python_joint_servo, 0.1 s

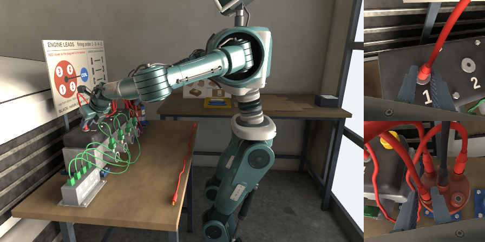R joints 75 61 -95 105 45 -38 49, 564 -254 186, 67 21 -71, 29 -96 -1, 22. L joints 77 44 -92 87 59 -37 32, 637 175 203, 64 -31 -70, -42 -91 2, 22. Torso joints 449. Base. Camera 117 1041 512, 13 -94 -31, -99 -13 -2
right.servo_j([1.310, 1.066, -1.664, 1.834, 0.783, -0.666, 0.857])
right.gripper.move(0.022)
left.servo_j([1.341, 0.771, -1.599, 1.525, 1.031, -0.646, 0.564])
left.gripper.move(0.022)
torso.move(0.449)
base.move(0.000, 0.000, 0.000)

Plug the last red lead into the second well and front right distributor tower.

right.servo_j([1.314, 1.086, -1.661, 1.862, 0.783, -0.676, 0.859])
right.gripper.move(0.029)
left.servo_j([1.345, 0.795, -1.596, 1.559, 1.025, -0.657, 0.573])
left.gripper.move(0.029)
